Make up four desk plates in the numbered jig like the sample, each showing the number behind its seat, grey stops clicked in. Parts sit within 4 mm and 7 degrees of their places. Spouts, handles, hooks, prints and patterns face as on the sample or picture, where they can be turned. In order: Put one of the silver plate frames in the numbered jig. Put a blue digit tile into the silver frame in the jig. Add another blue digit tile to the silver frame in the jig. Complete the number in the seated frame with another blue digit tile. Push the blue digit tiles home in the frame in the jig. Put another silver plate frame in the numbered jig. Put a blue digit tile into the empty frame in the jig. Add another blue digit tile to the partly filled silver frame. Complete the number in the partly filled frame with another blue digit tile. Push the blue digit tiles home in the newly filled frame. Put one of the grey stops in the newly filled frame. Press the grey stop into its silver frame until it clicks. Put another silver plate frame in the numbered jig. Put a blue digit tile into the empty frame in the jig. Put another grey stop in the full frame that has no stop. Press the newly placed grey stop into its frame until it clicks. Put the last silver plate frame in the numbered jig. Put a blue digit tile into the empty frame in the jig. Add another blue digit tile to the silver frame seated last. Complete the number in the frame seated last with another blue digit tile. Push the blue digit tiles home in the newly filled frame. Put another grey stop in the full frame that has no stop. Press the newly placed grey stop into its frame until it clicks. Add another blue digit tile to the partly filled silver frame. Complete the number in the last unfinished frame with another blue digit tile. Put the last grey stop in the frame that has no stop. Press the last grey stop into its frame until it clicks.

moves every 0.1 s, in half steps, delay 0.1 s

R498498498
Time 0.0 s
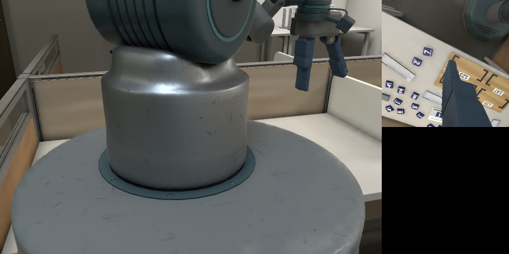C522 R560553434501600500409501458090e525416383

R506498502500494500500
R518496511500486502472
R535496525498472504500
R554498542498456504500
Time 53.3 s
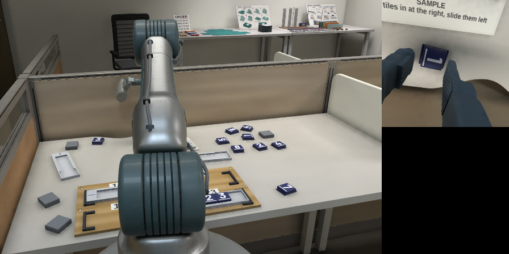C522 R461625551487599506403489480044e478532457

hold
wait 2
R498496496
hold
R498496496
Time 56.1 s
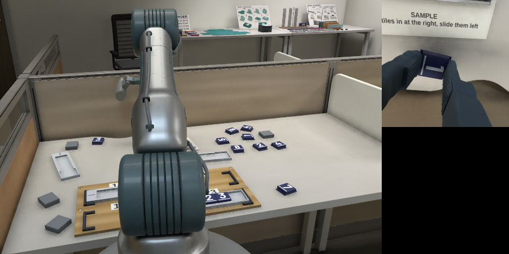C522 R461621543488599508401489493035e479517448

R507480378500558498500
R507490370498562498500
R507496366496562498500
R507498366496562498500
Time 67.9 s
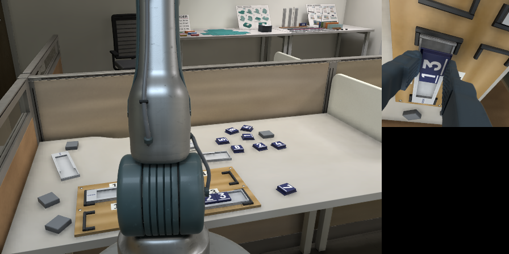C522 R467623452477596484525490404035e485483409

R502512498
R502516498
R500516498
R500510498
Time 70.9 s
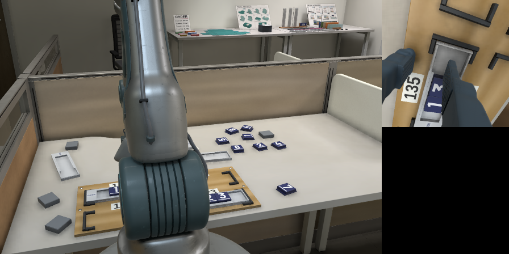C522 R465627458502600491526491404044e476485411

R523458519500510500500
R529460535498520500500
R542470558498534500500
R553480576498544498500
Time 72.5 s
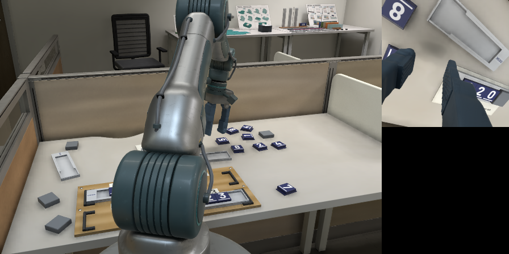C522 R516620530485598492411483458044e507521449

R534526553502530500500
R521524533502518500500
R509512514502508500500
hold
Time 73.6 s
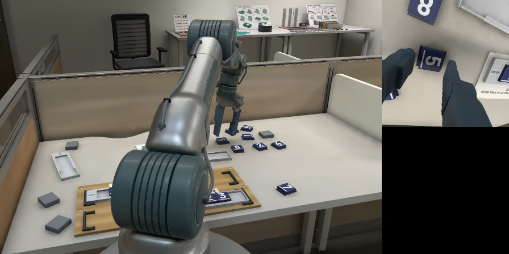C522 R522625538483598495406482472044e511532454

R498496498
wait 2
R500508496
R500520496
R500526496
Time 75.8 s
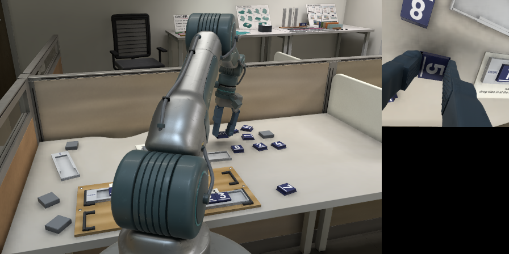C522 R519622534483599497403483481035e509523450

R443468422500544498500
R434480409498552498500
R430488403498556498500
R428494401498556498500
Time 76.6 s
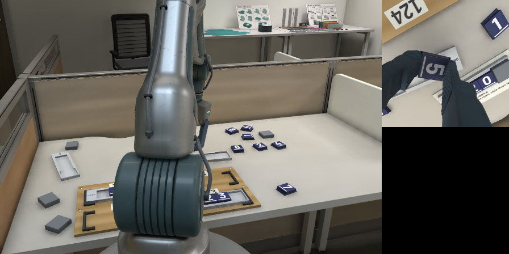C522 R490618495490599508419487558035e492489420

R428498401498558498500
R428500401498558498500
R430506403496556498500
R438514411496550500500
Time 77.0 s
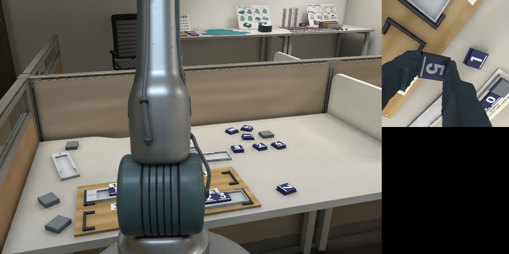C522 R475619474495599510451489586035e484482407

R447520426496542500500
R462520446498532500500
R477518465498522502500
R489510482498510502500
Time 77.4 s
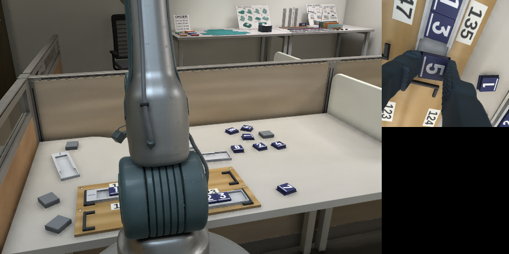C522 R466623462498599510474490596035e479481403

hold
hold
R502498500
hold
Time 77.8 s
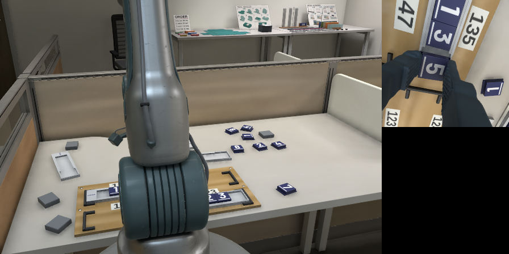C522 R465624461498600509475490596035e479481404

hold
hold
R502500500
hold
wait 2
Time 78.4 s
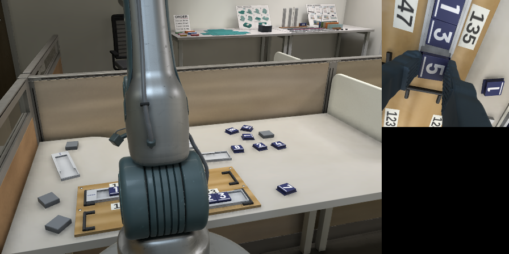C522 R466624461498600509475490596035e479481404

R500504498
R498512500500502500500
R498518500
R500516498
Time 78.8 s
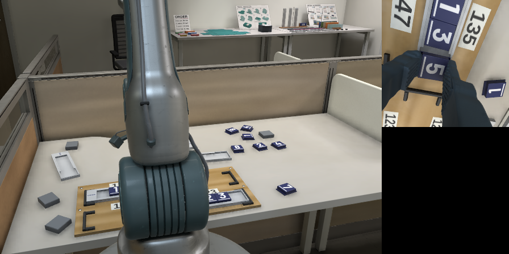C522 R465627462498600509476491596035e478482407

R502510498
R500502498502500500510
R500500498500500500509
R500498498
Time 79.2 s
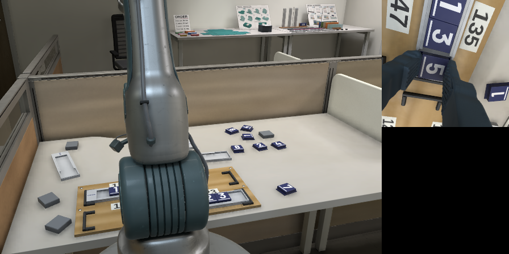C522 R466629462498600509475490596043e478483408

hold
hold
hold
R510490500
R524484499
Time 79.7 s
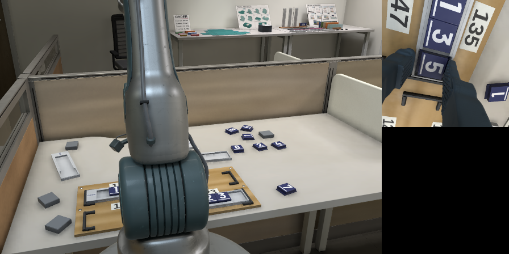C522 R466628462498600509476491597044e478483408

R544488492
R557496484
R545504482
R521506483
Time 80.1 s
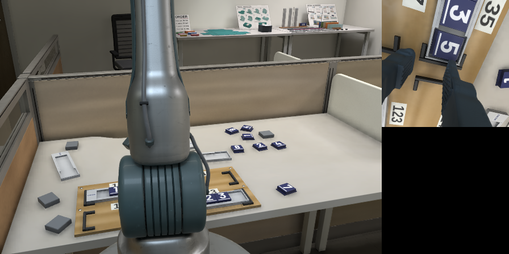C522 R476627460497600509476490596044e483481405

R495506486
R480500489
R468498489
R462498488
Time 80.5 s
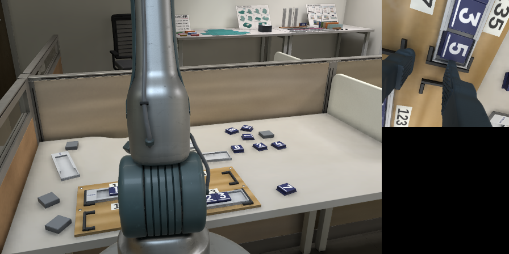C522 R473628457498600509475490596044e481481405

R462498488
R468498489
R478498491
R486498495
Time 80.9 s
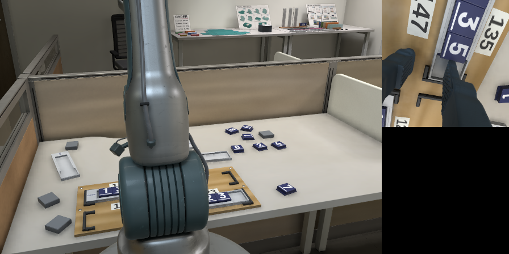C522 R466628455498600509475491596044e478481404

hold
hold
R504496498
R508494500
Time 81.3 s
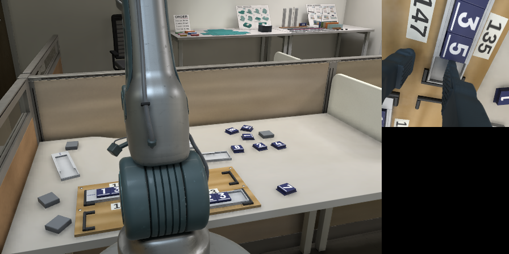C522 R466628455498600509476491596044e478481404

R508482502500498500500
R500470504500494500509
R486462511502482500500
R471462525502466500500
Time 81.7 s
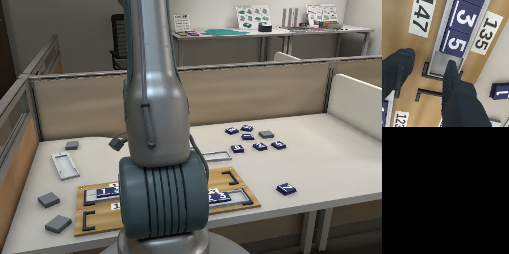C522 R466623457497600510469490595053e479479400

R454470544500444500500
R438478558500424502500
R427488567500412502500
R421492573502404502500
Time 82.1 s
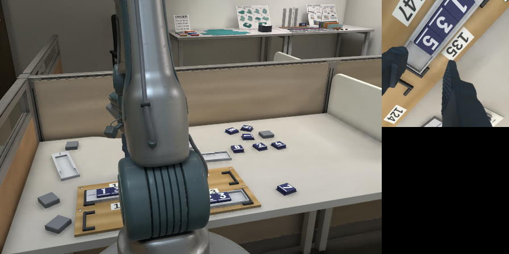C522 R453618469493600507426490566053e475482405

R419496575502402504500
R421496573500402504500
R421498573500402504500
R421498575500402504500
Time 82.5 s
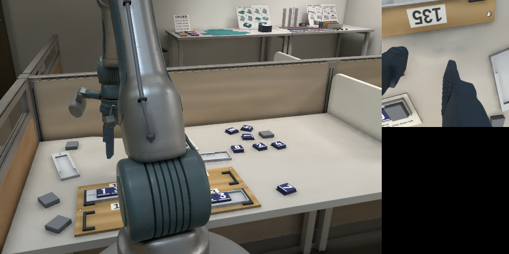C522 R436618485490599499401490498053e467491419

R421498575500402504500
R419498575500402504500
R421500573500402504500
R421500573502402502500
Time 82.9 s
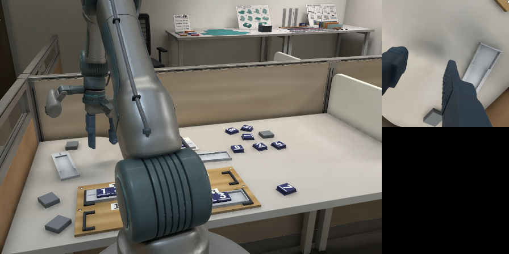C522 R418618502492599491428488431053e457506433

R421502575502404502500
R421508573500406502500
R431518565500414502500
R442524556500426502500
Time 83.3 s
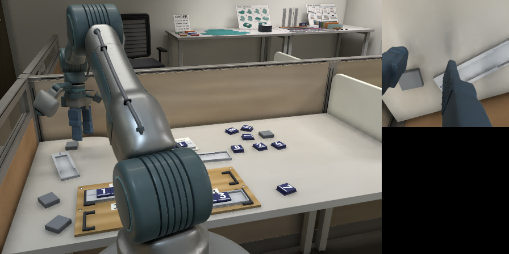C522 R401620517499599487490487401053e445529445

R458524540500448502500
R473524525502468502500
R490512512502484502500
hold
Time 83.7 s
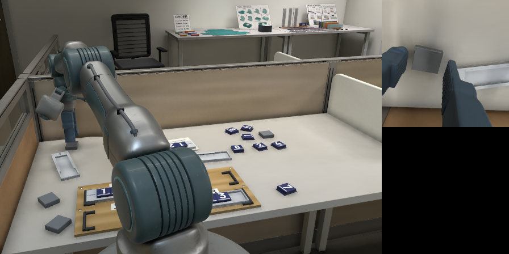C522 R394625524503599487518486403053e439548450

R502496500502500500500
R502498498
R502500498
R502510498
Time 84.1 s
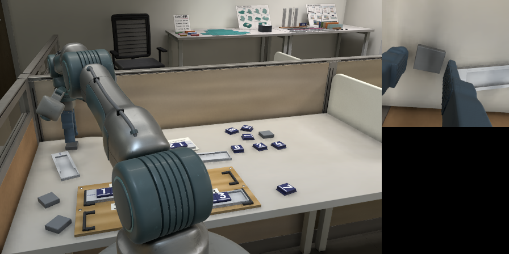C522 R394625524503599487519487403053e439548450

R502520498
R502526498
R502524498
R502516496
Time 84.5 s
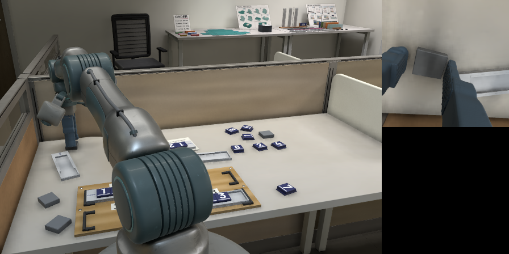C522 R394631524503599487518487403053e439551451

R502506496500500500484
R502498498
hold
hold
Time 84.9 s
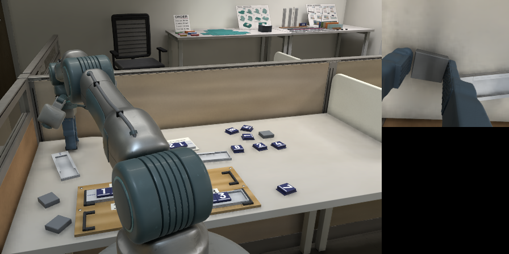C522 R394632524503599487518487403043e439551451

R502498498
hold
R502498498500500500492
hold
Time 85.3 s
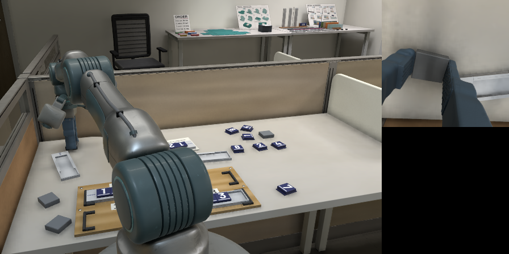C522 R394632525503599487518487403043e439552451

hold
hold
R504478496
R506458492
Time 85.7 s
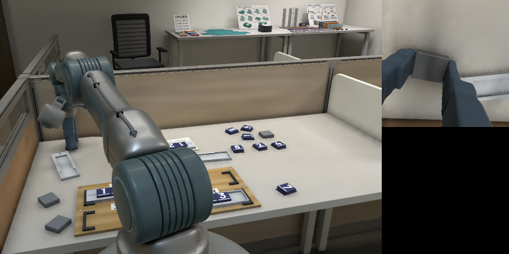C522 R394631525503599487518487403043e439552451

R519444479
R536446463
R556456446
R573470431502498500500
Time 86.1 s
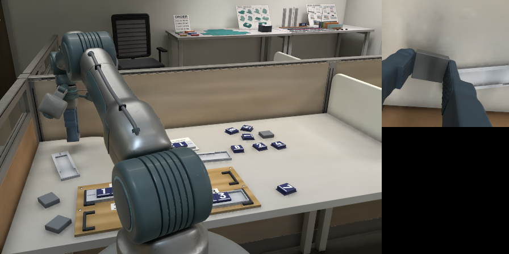C522 R401620518503599488519487403043e444530445

R585480417
R592488408500498500500
R594496404498498500500
R596498404498498498500
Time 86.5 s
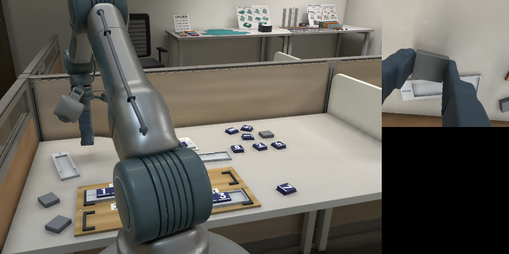C522 R420618499502599490520490403043e455505432

R596498406498496498500
R596498406
R594498406498498500500
R594498404
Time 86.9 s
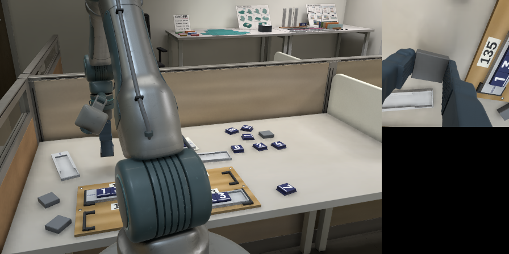C522 R441618479502599490523490403043e466491419

R594502406498498498500
R594506408500496498500
R585514415
R573520427
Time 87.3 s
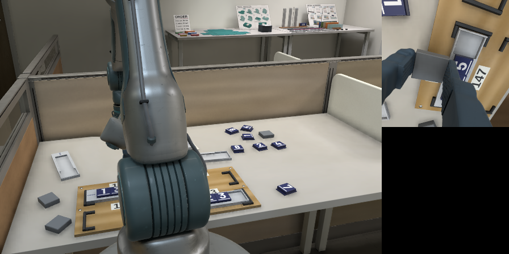C522 R461620460502600491524491403043e476483407

R552522448
R533520465498498498500
R517512483
R506504494
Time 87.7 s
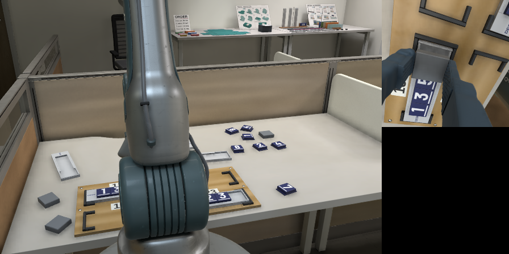C522 R469624452503600490525490404043e479482405

hold
hold
R498506498
R498512498500502500500
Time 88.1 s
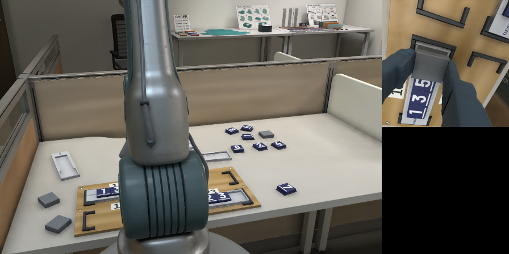C522 R469625452503599490525490404043e478482406

R500516498
R500514498
R500510498
R500504498502500500510
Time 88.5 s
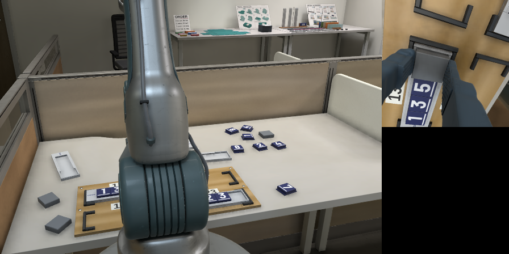C522 R469628452503599490524490404043e478484409

R500500498502500500509
R500496498500500500500
hold
hold
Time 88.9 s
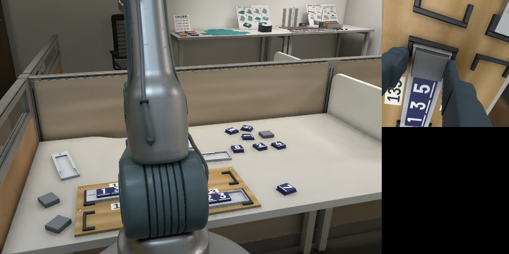C522 R469628452503599490524490404052e478484409

hold
R500484494
R500472496
R495478520
R488492544
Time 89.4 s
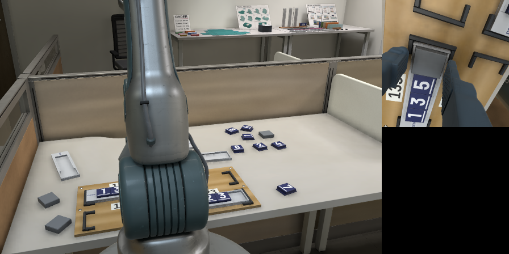C522 R469625452503600490524490404052e478482407

R491504534
R498510512
R500516498
R500520498
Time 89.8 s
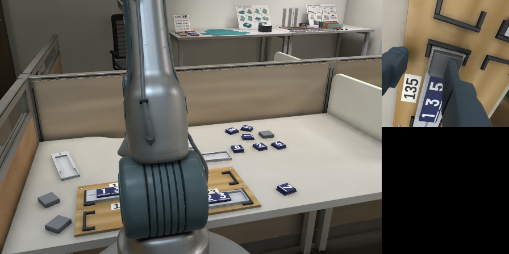C522 R467626458503599490524490404052e477485411

R500522498
R500526498
R500530498
R500534498
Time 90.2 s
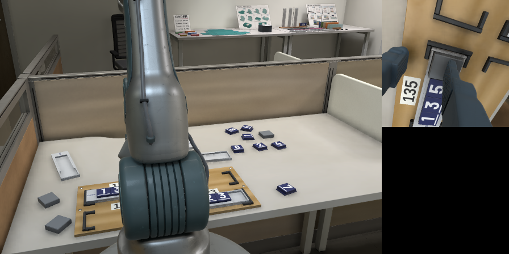C522 R467627457503599490524490404052e477485412

hold
hold
R500512498
R502492496
R505486484
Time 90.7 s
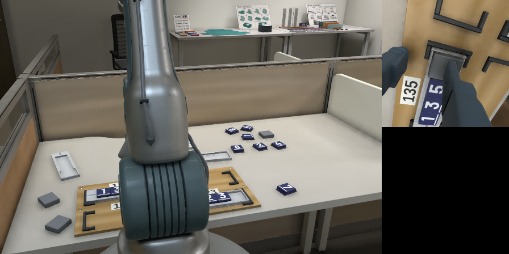C522 R467627458503599490524489404052e477485411

R507486472
R509492466
R507500470
R505508482
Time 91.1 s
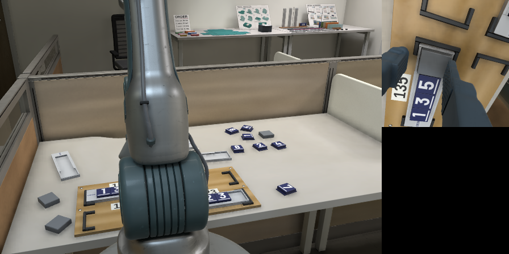C522 R469626452503599490524490404052e478482407

R500512494
R500510500
R500506502
R500502502
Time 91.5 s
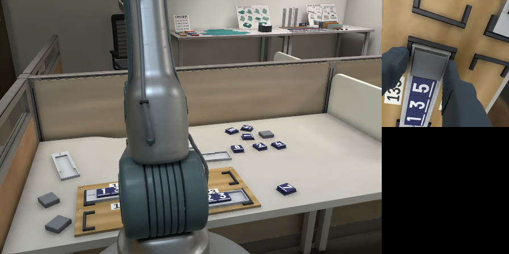C522 R469628451503599490524490404052e478483409

hold
hold
R500498498500500500489
hold
hold
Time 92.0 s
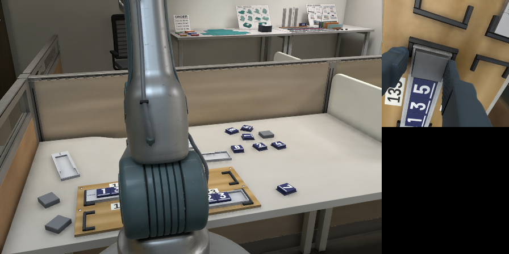C522 R469628452503599490524490404044e478484409

hold
R500496498
R500492498
R500492498500500500497
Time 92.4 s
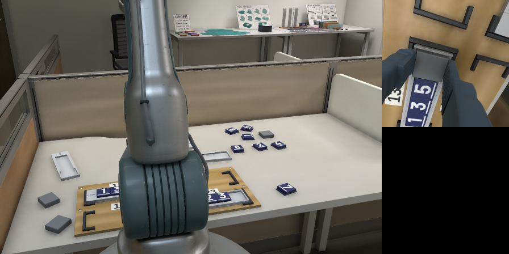C522 R469628452503599490524490404043e478483409

R500494498
hold
hold
hold
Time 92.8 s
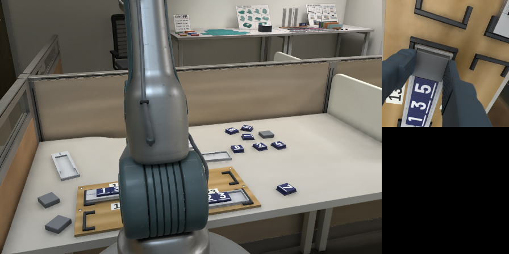C522 R469627452503599490524490404042e478483408

R500502498
R500504498500500500511
R500504498
hold
hold
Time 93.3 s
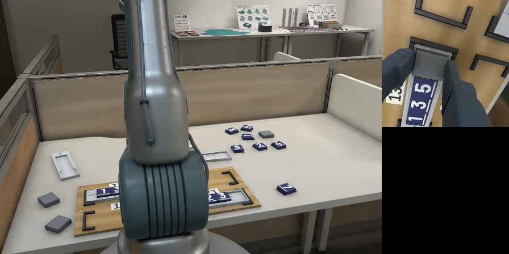C522 R469628452503599490524490404053e478484409

R500496498
R498484496500498500500
R494470494500494500510
R482462491500484500500
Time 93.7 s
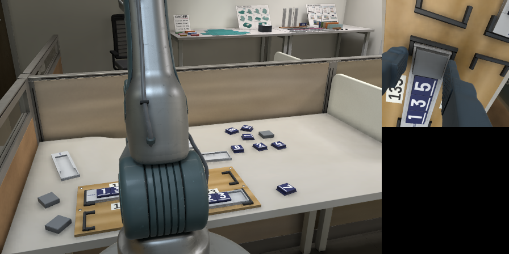C522 R469625451503599490526490404063e478482406

R464460493500468500500
R440468492500446500500
R420478487500430500500
R407486484500418500500
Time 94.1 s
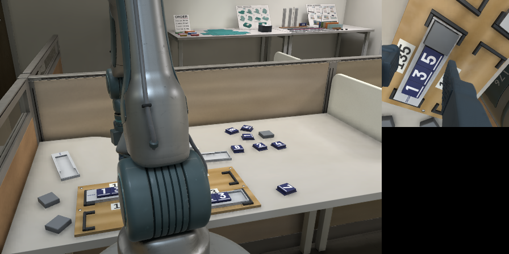C522 R456619449507599492559489420063e474480400

R401492484500412500500
R399496484498410502500
R399500484498410502500
R399502484500410502500
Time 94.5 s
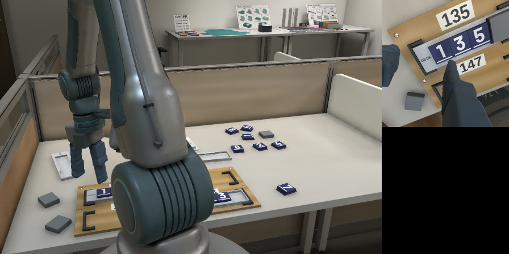C522 R434618446511599497596488475063e463482398

R401504484500410502500
R413510484500420502500
R424514489500432502500
R446514492500450502500
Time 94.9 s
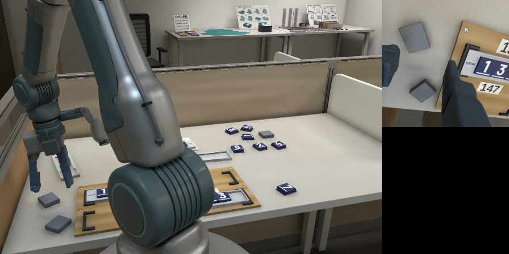C522 R415620443511599504593488535063e453485397

R466512495500468502500
R486506497500486502500
hold
R502498500
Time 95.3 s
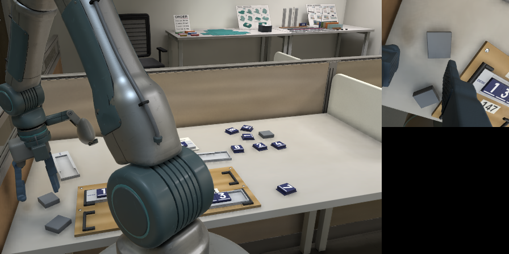C522 R410622442510599506587488548063e450486398

hold
B500499500
B499492500
B497478500
